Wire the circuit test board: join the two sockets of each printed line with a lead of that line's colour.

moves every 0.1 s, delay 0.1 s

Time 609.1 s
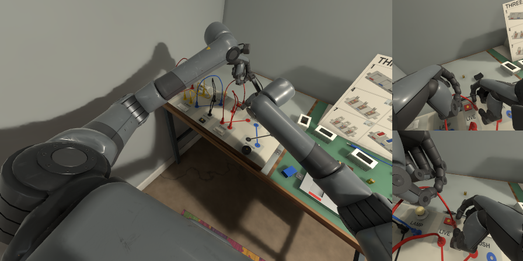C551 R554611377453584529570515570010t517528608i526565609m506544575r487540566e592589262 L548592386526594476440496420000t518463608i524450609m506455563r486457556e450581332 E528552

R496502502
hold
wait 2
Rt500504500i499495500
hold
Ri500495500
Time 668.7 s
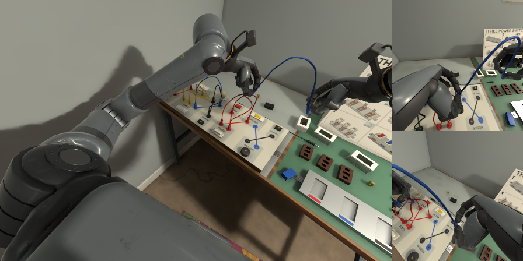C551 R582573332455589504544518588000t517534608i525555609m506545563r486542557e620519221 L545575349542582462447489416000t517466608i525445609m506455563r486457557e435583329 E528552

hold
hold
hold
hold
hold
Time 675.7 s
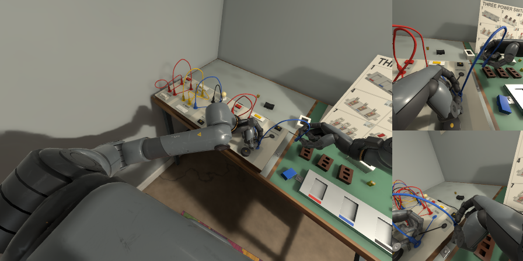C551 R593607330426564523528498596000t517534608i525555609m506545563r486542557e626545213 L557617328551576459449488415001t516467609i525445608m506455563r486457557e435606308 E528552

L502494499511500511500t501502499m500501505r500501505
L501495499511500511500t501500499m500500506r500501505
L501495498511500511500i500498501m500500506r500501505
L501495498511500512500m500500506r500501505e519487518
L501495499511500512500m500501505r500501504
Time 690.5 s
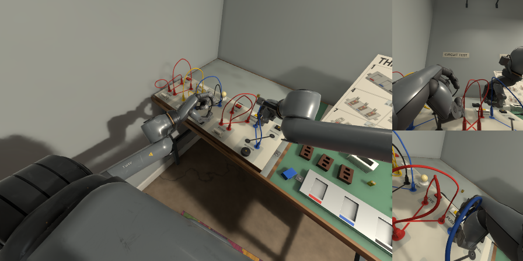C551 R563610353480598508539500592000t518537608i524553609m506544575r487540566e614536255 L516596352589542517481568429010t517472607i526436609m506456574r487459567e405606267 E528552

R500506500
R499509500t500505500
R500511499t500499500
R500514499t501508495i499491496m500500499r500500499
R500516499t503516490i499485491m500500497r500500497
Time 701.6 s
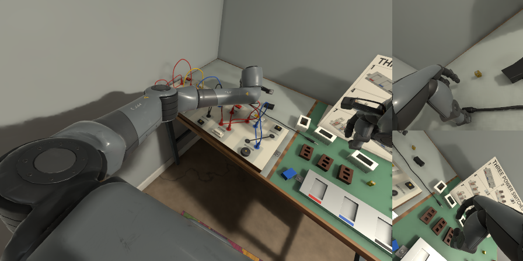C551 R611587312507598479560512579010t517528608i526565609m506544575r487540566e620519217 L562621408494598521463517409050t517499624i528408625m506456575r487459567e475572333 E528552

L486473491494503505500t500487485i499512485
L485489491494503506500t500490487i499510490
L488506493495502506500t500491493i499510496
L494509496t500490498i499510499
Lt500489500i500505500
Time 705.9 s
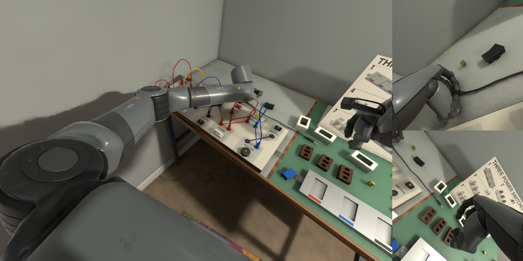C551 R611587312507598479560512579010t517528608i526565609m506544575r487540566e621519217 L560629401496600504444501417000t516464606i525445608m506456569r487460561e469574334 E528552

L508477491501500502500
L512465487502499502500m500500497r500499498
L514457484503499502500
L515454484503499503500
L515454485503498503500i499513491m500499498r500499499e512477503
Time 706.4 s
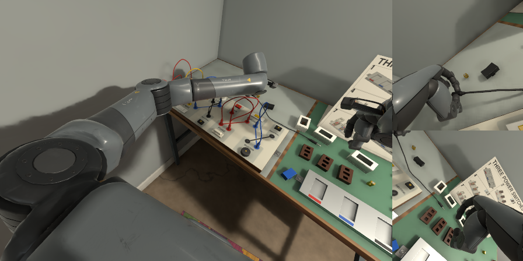C551 R611587312507598479561512579010t517528608i526565609m506544575r487540566e621519217 L565612395493599507445502416000t516464606i525445609m506456565r487459558e471569335 E528552

L515455485503498502500e514475503
L514454484503499503500
L514454483503498503500
L514454482503498502500
L514455480504498502500
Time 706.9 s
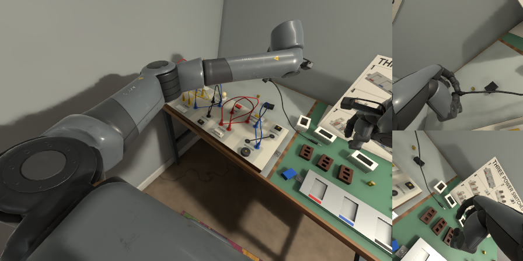C551 R611587312507598479561512579010t517528608i526565609m506544575r487540566e621519217 L573586387488598513448505414000t516464606i525445609m506455563r487458557e478558336 E528552

L514456479504498502500
L514457477504498502500e519474494
L515458476504498502500e520473491
L516459475504498502500e523473488
L517461475505497501500
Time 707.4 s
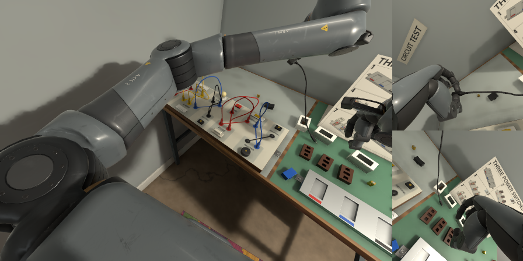C551 R611587312507598479560512579010t517528608i526565609m506544575r487540566e621519217 L581561375484597520451510413000t516464606i525445608m506455563r487458557e488545333 E528552

L516467478504498501500
L512475483503498501500
L506479492
L502482498
L500482500
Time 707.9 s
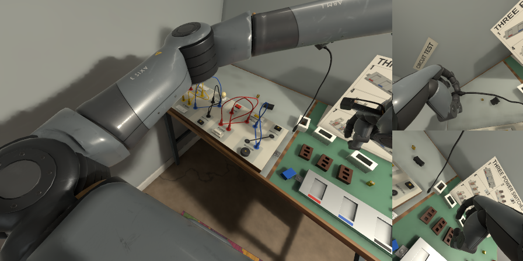C551 R610588312507598479560512579010t517528608i526565609m506544575r487540566e620519217 L587546367482595524455514412000t516464606i525445608m506455563r487458557e498535326 E528552

L500480500
L500478500
L500477500t505488495r500499499
L499477500
L499477500
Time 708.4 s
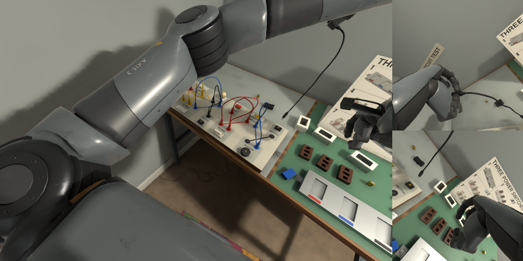C551 R611588312507598479560512579010t517528608i526565609m506544575r487540566e620519217 L587533367482595524454514412000t516464606i525445609m506455563r486457556e502529322 E528552

L500480500
L500486500
L500493500
hold
L499501500
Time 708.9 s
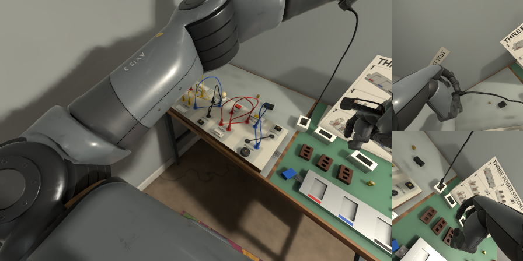C551 R611588312507598479560512579010t517528608i526565609m506544575r487540566e620519217 L588525367482595524454514412000t516464606i525445609m506455563r486457556e504523318 E528552

hold
hold
hold
hold
hold
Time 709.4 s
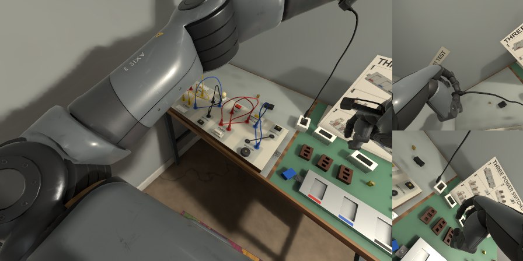C551 R611588312507598479560512579010t517528608i526565609m506544575r487540566e621519217 L587525367482595524454514412000t516464606i525445609m506455563r486457556e504523318 E528552

hold
hold
hold
hold
hold
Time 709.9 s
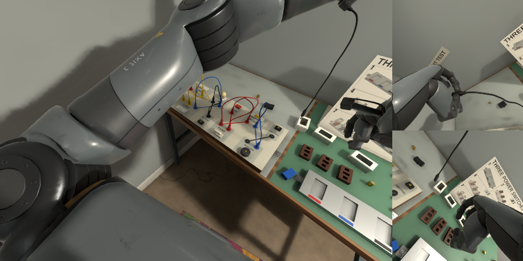C551 R611588312507598479561512579010t517528608i526565609m506544575r487540566e621519217 L587525367482595524454514412000t516464606i525445609m506455563r486457556e504523318 E528552

Lt505488495i499514490
hold
hold
hold
hold
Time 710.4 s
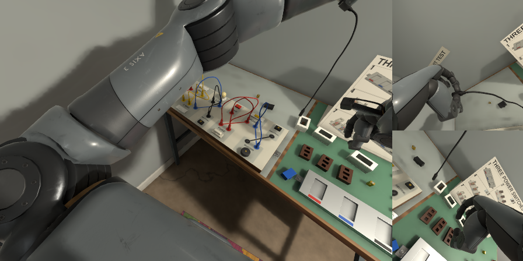C551 R611588312507598479561512579010t517528608i526565609m506544575r487540566e621519217 L587525367482595524454514412000t517464606i525445609m506455563r486457556e504523318 E528552

hold
hold
hold
hold
hold
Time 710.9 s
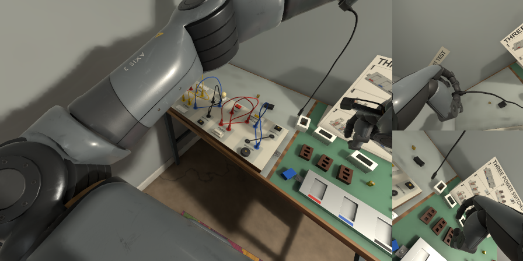C551 R611588312507598479560512579010t517528608i526565609m506544575r487540566e621519217 L587525367482595524454514412000t517464606i525445609m506455563r486457556e504523318 E528552

hold
hold
hold
hold
hold
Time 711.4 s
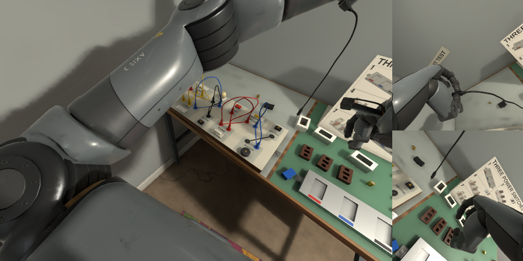C551 R611588312507598479560512579010t517528608i526565609m506544575r487540566e621519217 L587525367482595524454514412000t517464606i525445609m506455563r486457556e504523318 E528552

hold
hold
hold
hold
hold
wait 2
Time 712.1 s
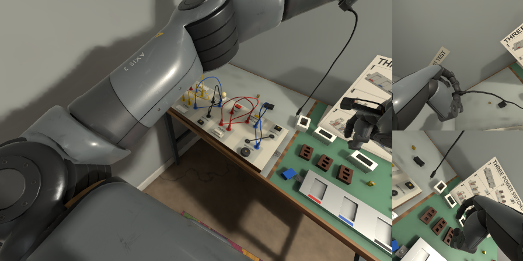C551 R611588312507598479560512579010t517528608i526565609m506544575r487540566e621519217 L587525367482595524454514412000t517464607i525445609m506455563r486457556e504523318 E528552

hold
R503497505501503497500 L501502495503503498500
R508492511502506495500 L503502490505506497500e487503512
R514484515503509495500 L505502485504507497500
R520478515503511495500 L507503479502507498500
R522477509504513496500e495491508 L508502476500507498500
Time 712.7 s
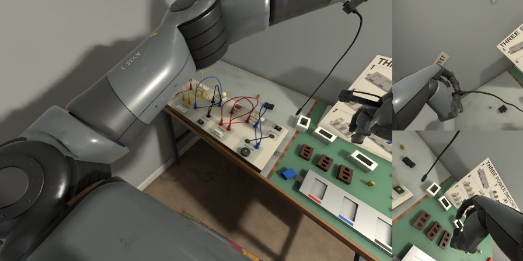C551 R614584316511598481567507574010t517528608i526565609m506544575r487540566e620518221 L589526363487594531449520417000t517464607i525445609m506455563r486457556e501525322 E528552

R521480503505514496500 L507501477498507498500
R514487499504512497500 L506501481497505499500
R507494499503510498500 L505501484497504500500
L506502484498502500500
R500500500 L506502482
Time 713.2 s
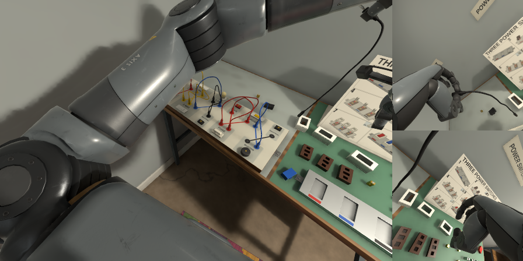C551 R623574319512598485583498556010t517528608i526565609m506544575r487540566e619516223 L593526352493595529440519422000t517464607i525445609m506455563r486457556e500526322 E528552

R500501499 L506501482
L504500485
L502500491
L501501496
L500501499
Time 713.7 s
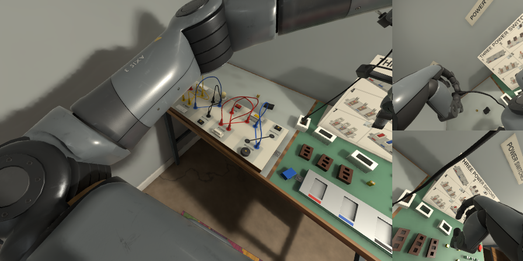C551 R623574319513598485583498555010t517528608i526565609m506544575r487540566e619516223 L596526344493596529440519422000t517464607i525445609m506455563r486457556e503526320 E528552

hold
hold
hold
hold
hold
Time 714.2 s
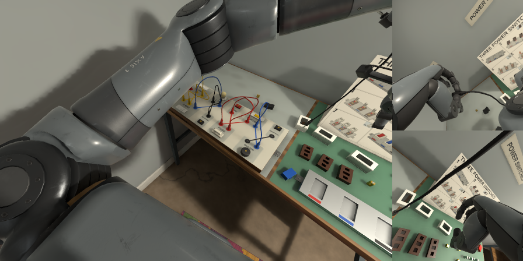C551 R623574319513598485583498555010t517528608i526565609m506544575r487540566e619516223 L596526344493596528440519422000t517464607i525445609m506455563r486457556e503526320 E528552

hold
hold
hold
B503500500
B512500500
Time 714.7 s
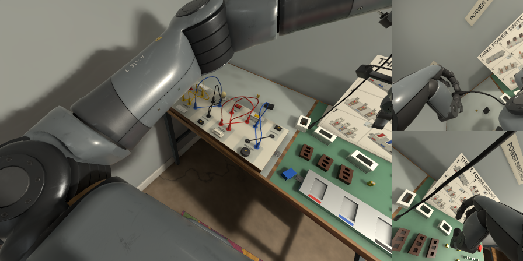C551 R623574319513598485583498555010t517528608i526565609m506544575r487540566e619516223 L596526344493596528440519422000t517464607i525445609m506455563r486457556e503526320 E528552

L500501501 B525500500
B538500500
B548500499
B554500499
B555500499
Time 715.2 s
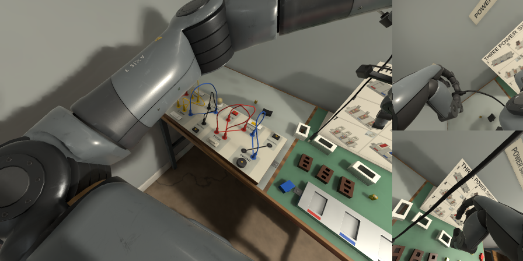C551 R624574319513598486583497555010t517528608i526565609m506544575r487540566e619516223 L596526344493596529440519422000t517464607i525445609m506455563r486457556e503526320 E528552

B553500499
B548500500
R494492491501501499500 B537500500
B525500500
R493494486 B511500500
